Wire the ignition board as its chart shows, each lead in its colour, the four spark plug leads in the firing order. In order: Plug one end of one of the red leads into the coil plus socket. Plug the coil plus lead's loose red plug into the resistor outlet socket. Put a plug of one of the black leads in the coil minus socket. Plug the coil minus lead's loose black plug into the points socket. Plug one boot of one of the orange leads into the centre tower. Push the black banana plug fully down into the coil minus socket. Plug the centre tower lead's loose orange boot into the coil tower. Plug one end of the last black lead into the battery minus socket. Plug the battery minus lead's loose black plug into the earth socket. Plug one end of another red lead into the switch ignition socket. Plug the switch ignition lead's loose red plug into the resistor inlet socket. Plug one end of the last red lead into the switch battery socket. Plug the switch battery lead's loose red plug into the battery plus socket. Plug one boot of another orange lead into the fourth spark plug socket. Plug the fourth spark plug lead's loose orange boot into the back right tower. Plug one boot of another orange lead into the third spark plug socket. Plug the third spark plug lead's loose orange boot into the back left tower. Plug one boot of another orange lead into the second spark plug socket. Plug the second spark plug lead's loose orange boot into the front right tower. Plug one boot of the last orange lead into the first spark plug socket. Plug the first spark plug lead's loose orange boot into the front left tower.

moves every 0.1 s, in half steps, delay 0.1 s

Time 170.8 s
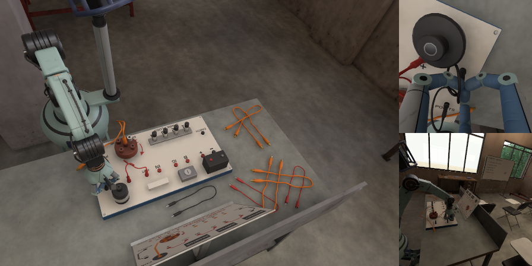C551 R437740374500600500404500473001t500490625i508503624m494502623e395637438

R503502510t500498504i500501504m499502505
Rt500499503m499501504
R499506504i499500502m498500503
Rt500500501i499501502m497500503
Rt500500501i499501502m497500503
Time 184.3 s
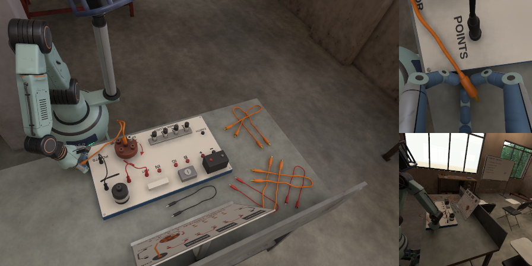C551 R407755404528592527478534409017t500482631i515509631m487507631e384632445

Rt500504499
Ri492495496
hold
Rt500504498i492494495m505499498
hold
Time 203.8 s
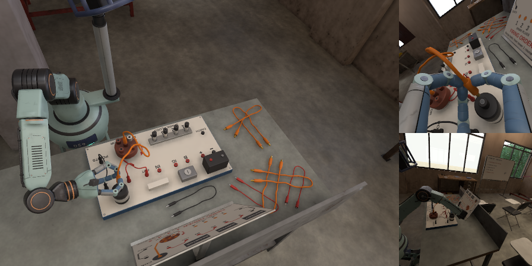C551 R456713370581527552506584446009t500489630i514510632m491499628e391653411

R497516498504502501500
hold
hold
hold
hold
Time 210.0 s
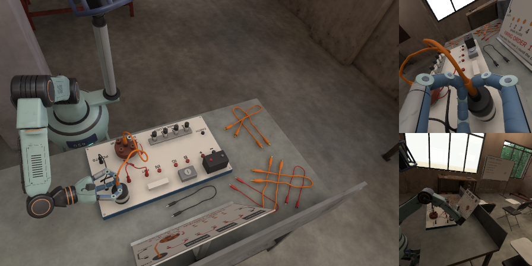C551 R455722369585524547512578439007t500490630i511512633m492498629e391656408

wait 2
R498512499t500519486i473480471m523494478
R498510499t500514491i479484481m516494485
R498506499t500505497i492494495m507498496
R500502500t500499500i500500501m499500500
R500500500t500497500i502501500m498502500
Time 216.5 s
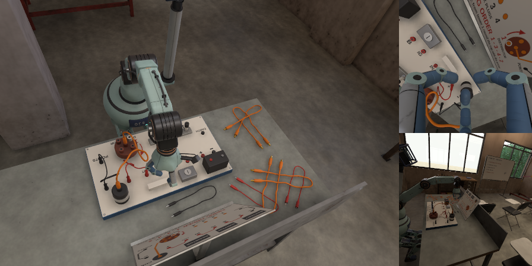C551 R499702367502600495443497418030t500478632i520512633m480512633e469659449

R500500500 B497533500
B497531499
B497529500
B498527500
B498526500
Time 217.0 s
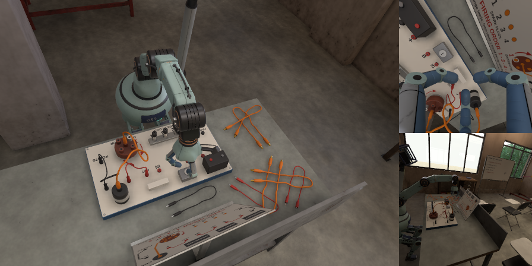C551 R514702376502600495443497418030t500478632i520512633m480512633e485659459

B498523500
B498521500
B499518500
B499515500
B499513500
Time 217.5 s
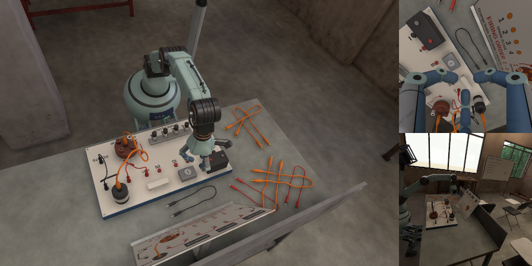C551 R525702382502600495443497418030t500478632i520512633m480512633e495659465

B499511500
B499508500
B499504500
hold
hold
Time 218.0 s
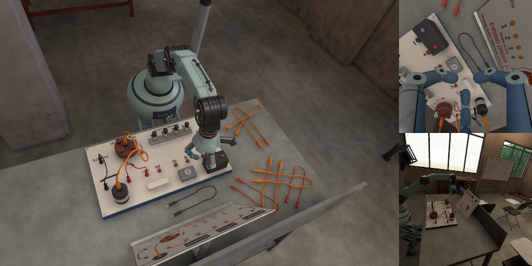C551 R528702385502600495443497418030t500478632i520512633m480512633e500659467

hold
hold
hold
hold
R490492493496502499500
R478486483493502500500
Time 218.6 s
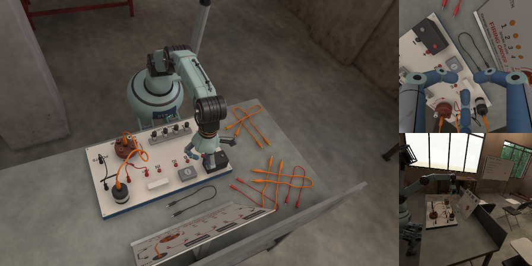C551 R528702384502600495443497418030t500478632i520512633m480512633e500659467

R460488473491504498500
R447498460488504499500
R442522457491504498500
R444550458
R453584462502500501500
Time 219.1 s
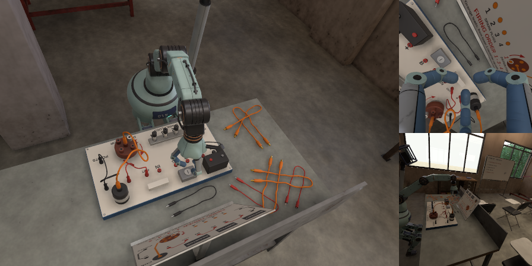C551 R515703375503599487440492421030t500478632i520512633m480512633e495659466

R466606472506498502500
R474618478506496502500
R476620479506496502500
R478610483507498500500
R482592487506498499500
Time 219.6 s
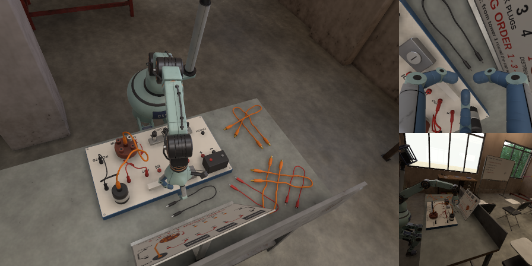C551 R507733368502600493442496419030t500478632i520512633m480512633e492667459

R489564492
R492540494502498501500
R495518496
R498506499
hold
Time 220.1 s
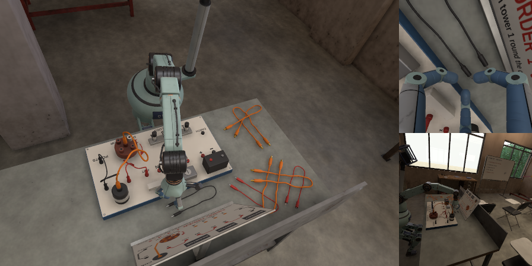C551 R504746366502600496443498418030t500478632i520512633m480512633e491674454

hold
R503518502
R505538504
R505548504
R502548504
R500536503
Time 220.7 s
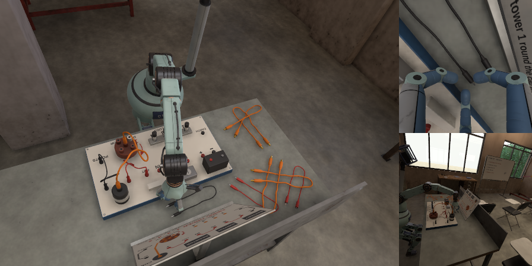C551 R505753367502600496443498418030t500478632i520512633m480512633e491675454

R502520501t500503500i497498500m503498500
R502512501t500501499i497498498m503498498
R500510500t500503498i494497497m505496497
R499508502t500504498i494496497m506496497
R499506502
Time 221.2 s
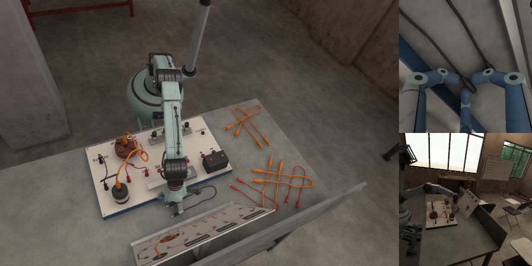C551 R505759367502600496443498418023t500480631i517510631m483510631e492676453

R499506502t500503500i497498499
Rt500502500i497499499m503498499
Rt500502500
Rt500502500i496498499m503498499
R499504502t500502500m503498499
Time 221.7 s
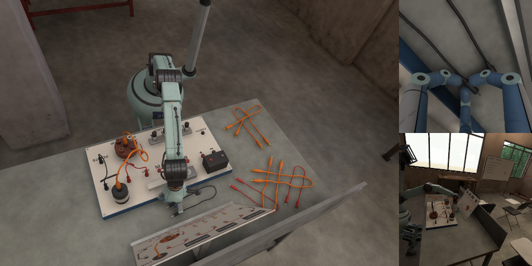C551 R505759367502600496443498418014t500485630i513507630m488507630e492676453

hold
Rt500502500i495498499m504498499
hold
R499496502
R499488502t500503500i494497498m504498498
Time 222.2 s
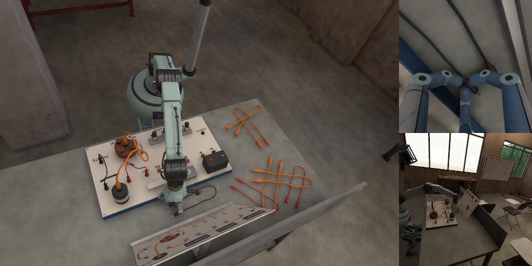C551 R505759367502600496443498418012t500486631i513507631m488506631e492676453

R500482500t500503499i494497497
R500480500t500502499i496498497m504500498
R500478500t500500499i497498498m503501499
R500476500
R500476500
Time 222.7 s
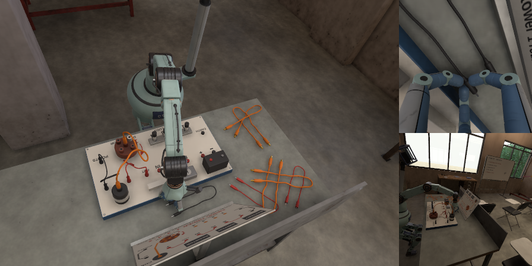C551 R505755367502600496443498418011t500487631i513507631m488504631e492674454

R498476499t500501500
R500482500
R500490500
hold
hold
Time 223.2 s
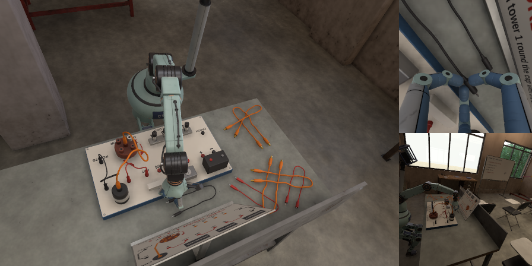C551 R505750367502600496443497418011t500487631i513507631m488504631e491673454

R500500500
hold
R498500499
R493506492
R484512485502498501500
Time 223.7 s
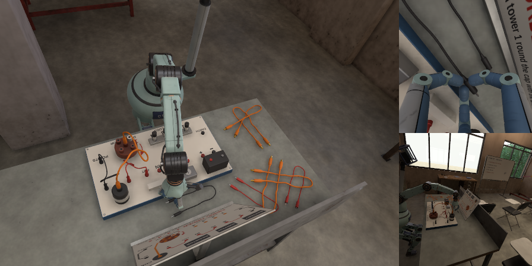C551 R505750367502600496443497418011t500487631i513507631m488504631e491673454

R474520475506496502500
R467526470506496502500
R474528478505496504500t500501499
R485524486
R493518492i497499499
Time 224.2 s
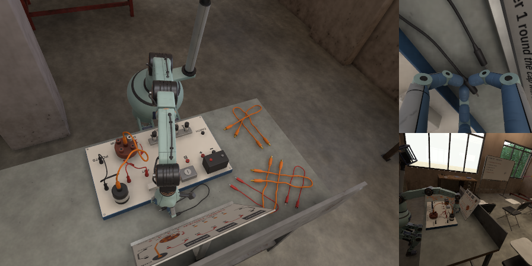C551 R498756361500600500446500416011t500487631i513507631m488504631e489686447

R497512498i498499499m502501499
R500508500t500501500i499499500m501500500
Rt500499500i501500500m499500500
Rt500496500i503501500m497502500
R500498500t500495500i503502500m496502500
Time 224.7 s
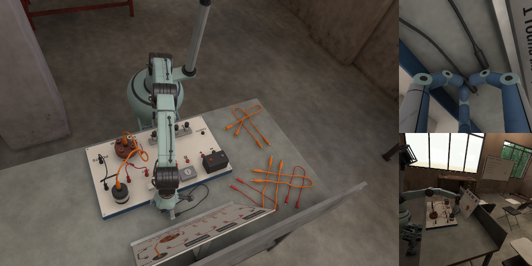C551 R498758360500600500446500416012t500487631i514508632m488504631e488689446

Rt500497500m497502500
R500500500t500498501m498503501
Rt500498501
Rt500496501i503501501m497504501
hold
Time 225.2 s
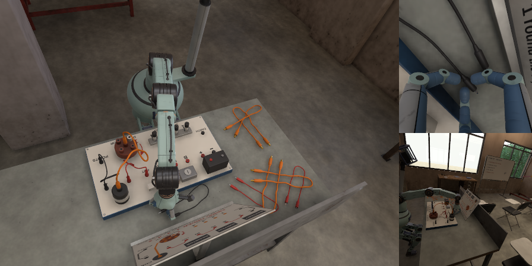C551 R498758360500600500446500416021t500481632i516509632m484508632e488689446

hold
Ri501501500
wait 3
R500504503500496500500t500502499i498499499m502499499
R499508504500492500500t500504499i495498498m505498498
R500508503t500505500i496498500m504498500
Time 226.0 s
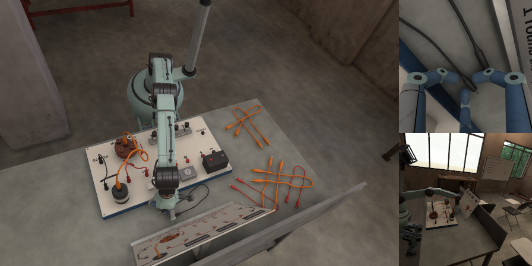C551 R498758360500600500447500415026t500479632i519511632m482510632e488689447

R500506500i497498501m503498501
Rt500503500i497498501m503498501
R500504500t500503501i501500501m504498501
Rt500504500m500501500
Rt500504500m499501500
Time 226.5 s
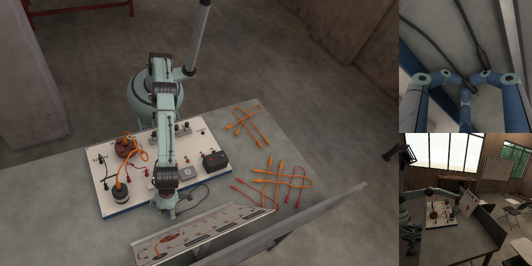C551 R498759361500600499449499414015t500485632i514508632m487507633e488688447

Rt500499500i500499500m501500500
R500504500t500500499i497498498m504498498
Rt500502498i494496496m507496496
Rt500503498i493496496
Rt500503498
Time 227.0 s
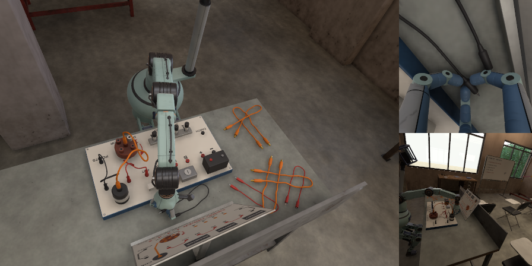C551 R498760361500600500449500414012t500487631i514508632m489506631e488688447

hold
Rm505499498
hold
hold
R500494500
R500486500
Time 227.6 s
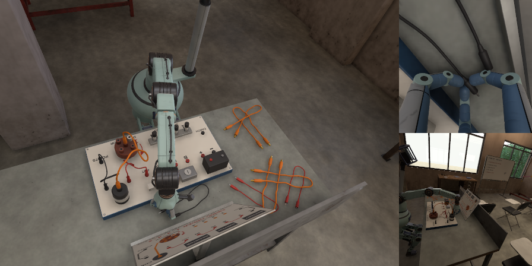C551 R498760361500600500449500414010t500488630i514508631m490504631e488688447

R500482500
R500482500
R500478500
R500476500t500501500i496498498m502501499
R500476500
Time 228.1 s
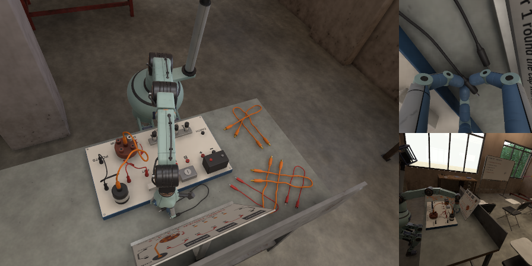C551 R498755361500600500449500414009t500489630i514508632m490504631e488687447

R500478500i495498498
R500482500
R500490500m503500499
R500496500
Ri495498497
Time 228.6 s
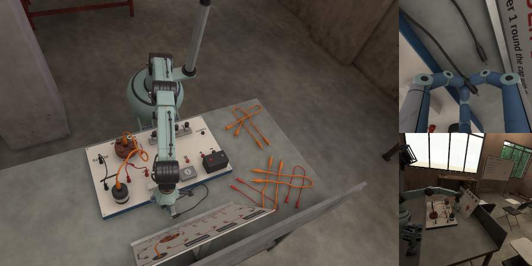C551 R498750361500600500449500414010t500488631i514508632m490504631e488687447

hold
hold
R502488501500494503500t500502499i493496496m505499497
R503472502498486506500t500503498i492496495m506499496
R505452506496474512500
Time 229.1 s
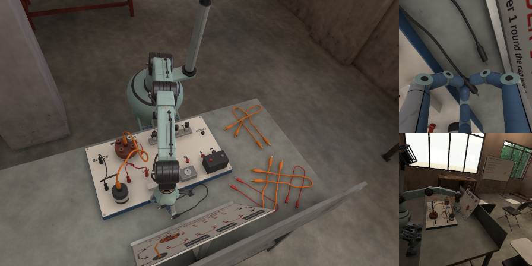C551 R498749361499600500450499413010t500489631i514508632m490504631e488687447

R507434510494462518500
R512414511494452525500t500502499
R512404514494446528500i492496495
R518410523498444529500
R523424532504442531500
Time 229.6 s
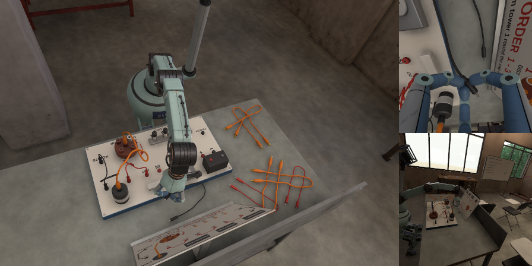C551 R500729363483598491488489401009t500489631i514508632m490504631e494675454

R533448542509444532500m506499497
R542466551514444531500
R547484560522446531500
R550496567524446531500
R551502568526446529500i491496494m506500497
